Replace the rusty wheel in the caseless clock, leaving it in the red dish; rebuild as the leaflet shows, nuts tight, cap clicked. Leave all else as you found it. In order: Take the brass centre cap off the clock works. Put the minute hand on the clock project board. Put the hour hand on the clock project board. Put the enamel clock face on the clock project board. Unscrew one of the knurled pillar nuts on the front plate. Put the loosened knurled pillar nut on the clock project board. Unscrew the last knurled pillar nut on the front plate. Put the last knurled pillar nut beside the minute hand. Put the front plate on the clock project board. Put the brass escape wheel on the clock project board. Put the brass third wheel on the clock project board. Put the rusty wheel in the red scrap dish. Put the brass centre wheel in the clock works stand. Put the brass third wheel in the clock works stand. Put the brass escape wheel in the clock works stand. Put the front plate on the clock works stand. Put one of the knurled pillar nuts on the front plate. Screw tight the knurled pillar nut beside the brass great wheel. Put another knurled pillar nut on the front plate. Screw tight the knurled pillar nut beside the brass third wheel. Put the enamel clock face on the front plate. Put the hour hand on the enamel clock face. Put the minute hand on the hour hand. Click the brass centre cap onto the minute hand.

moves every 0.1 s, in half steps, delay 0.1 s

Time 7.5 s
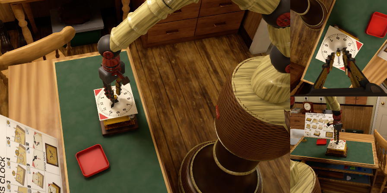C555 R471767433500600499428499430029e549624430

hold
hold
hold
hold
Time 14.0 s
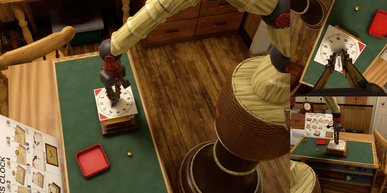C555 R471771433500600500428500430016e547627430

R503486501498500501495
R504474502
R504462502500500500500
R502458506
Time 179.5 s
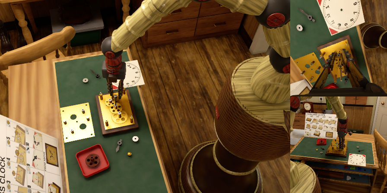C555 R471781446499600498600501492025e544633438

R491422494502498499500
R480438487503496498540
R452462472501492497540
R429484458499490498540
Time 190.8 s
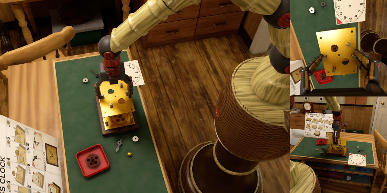C555 R471768433500600499599500516109e550625430

hold
hold
R503496501
R501502502
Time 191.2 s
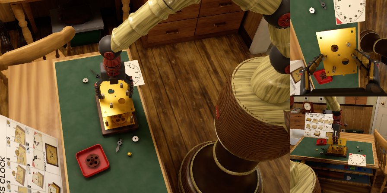C555 R471767433499600499599501516109e550625430

R503506501
R504506502
R504502502
R504502502
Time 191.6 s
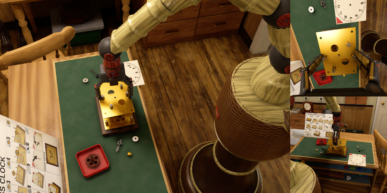C555 R471769433499600499599501516109e549626430

R503504501
R503506501
R503506501
R503504501
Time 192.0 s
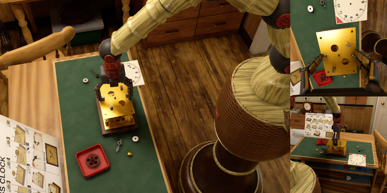C555 R471771433499600499599501516109e548627430

R504504502
R504504502
R504504502
R503504501
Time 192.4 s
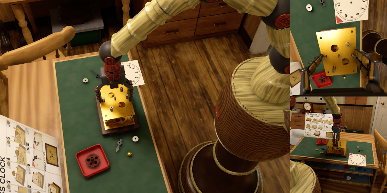C555 R471774433499600499599501516109e547629430

R503504501
R503504501
R502504503
R502504503
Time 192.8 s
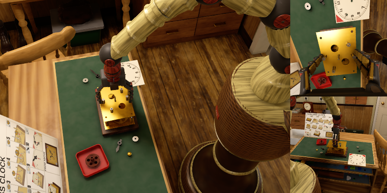C555 R471776433499600499599501516109e546630430

R501504502
R503504501
R503504501
R503504501
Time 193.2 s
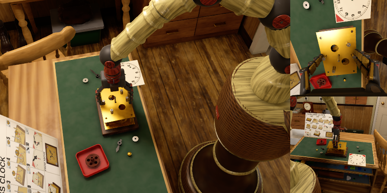C555 R471779433500600499599501516109e545632431

R501504502
R501504502
R501502502
R503502501
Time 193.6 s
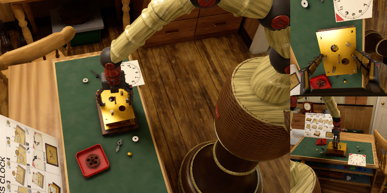C555 R471781433500600499599500516109e544633431

R503500501
hold
hold
hold
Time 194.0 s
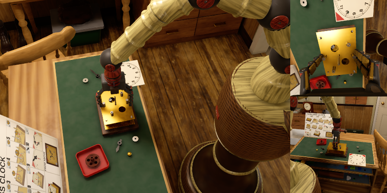C555 R471783433499600500599501516109e543634431

R504496502500500500518
hold
hold
hold
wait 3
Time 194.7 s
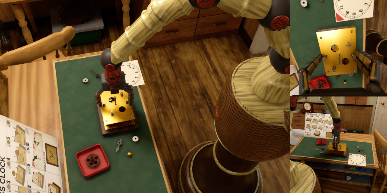C555 R471782433499600500599501516117e543634431

R501498502
hold
hold
hold
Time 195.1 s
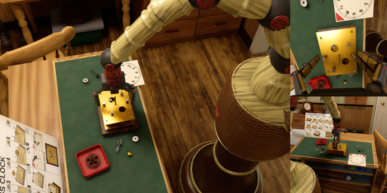C555 R471783433500600500599501516127e543634431

R503470501
R503442501
R502420499
R508418494500498500460
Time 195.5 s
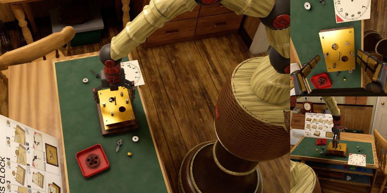C555 R471775433499600500599501516127e546631430

R520432475500490500460
R534456454499480498460
R547486430499470498500
R555508416500464500500
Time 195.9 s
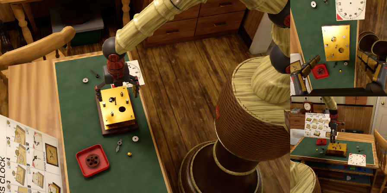C555 R476763426499600499596501526127e553622428

R558532414500460500500
R555546416499460498460
R555560423499462498460
R547564430498464501460
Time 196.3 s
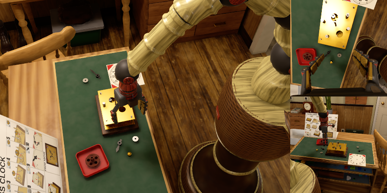C555 R488771407500600500585500553100e557621418

R536570452497474499460
R519570478497486499460
R507566496498496501460
R503554501
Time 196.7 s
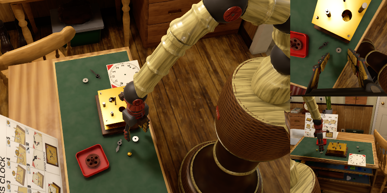C555 R494787398500600500575500566063e552628411

R503530501498500501500
hold
hold
R502496503500500500500
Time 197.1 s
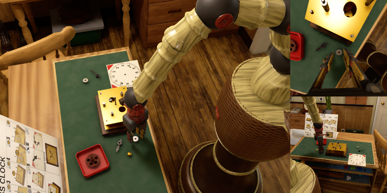C555 R494793398499600499575501566037e549633410

hold
R499500503
R501514504
R500526507500500500479
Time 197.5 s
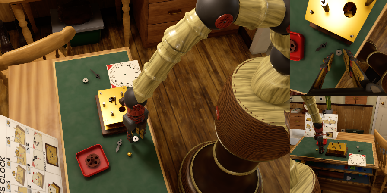C555 R493793398499600499575501566037e549633410

R501526504
R499514503
R501504502
hold
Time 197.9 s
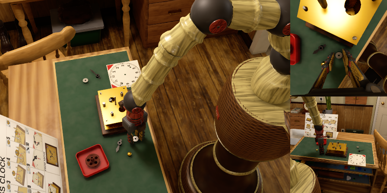C555 R493799399500600500575500566027e546637410

hold
hold
hold
R502474503500498500490
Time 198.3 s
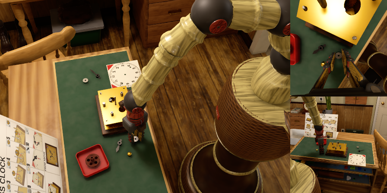C555 R493799399500600500575501566023e546637410

R503450505500494500500
R501424512501478502500
R500412522500460500500
R494412538500446500500
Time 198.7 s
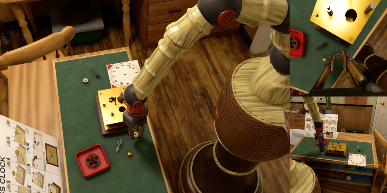C555 R493788400498600500567501574023e550631411

R491426556501440497500
R486452569501440497500
R485476575500446500500
R490498554500466500500
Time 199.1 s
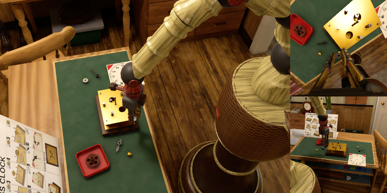C555 R490775412499600499530501595023e556622419

R497506524500486500500
R501510504503496501500
R503508501
hold
